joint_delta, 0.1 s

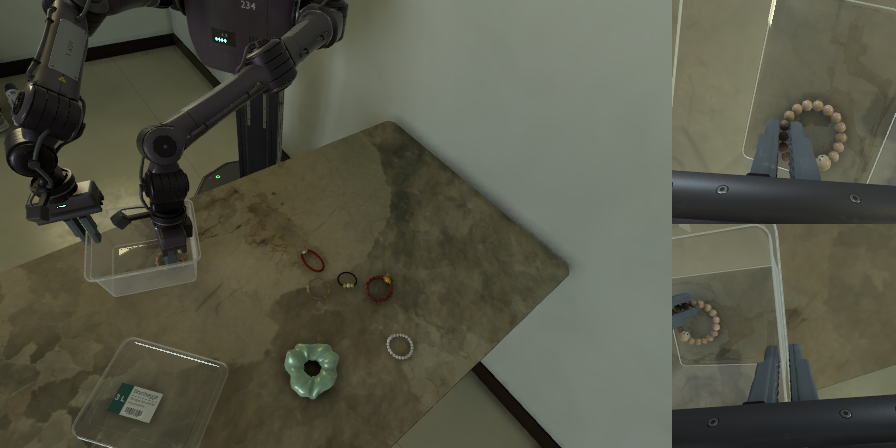R joints 103 7 -133 37 -58 46 107, 702 -153 97, 10 20 -98, 43 -89 -14, 9. L joints 93 -13 -127 29 -60 25 87, 689 -6 31, 24 -5 -97, -81 -56 -17, 9. Torso joints 604. Camera 1122 306 802, -63 4 -77, -12 98 15

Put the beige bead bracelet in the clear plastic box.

R500500500500500501500499 L500500500500500500500498
